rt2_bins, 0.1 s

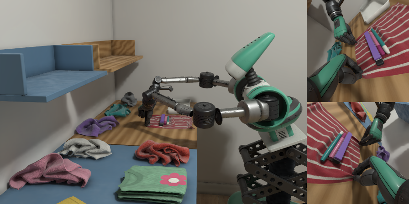R 722 -160 16, 16 -1 -99, 14 99 2, 0, tips 16 39 125, 25 51 125, 8 50 127, -10 41 57, -22 41 51. L 708 21 16, 11 0 -99, -27 96 -3, 0, tips 14 -41 125, 24 -50 125, 8 -47 125, -10 -43 56, -22 -42 50. Base. Camera 437 1544 511, 15 -96 -23, -99 -15 0

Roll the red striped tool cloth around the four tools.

0 128 128 129 128 128 128 255 129 131 126 128 127 127 128 126 127 128 128 128 128 128 128 128 128 129 128 128 128 255 128 125 126 128 130 127 128 129 127 128 128 128 128 128 128 128 128 128
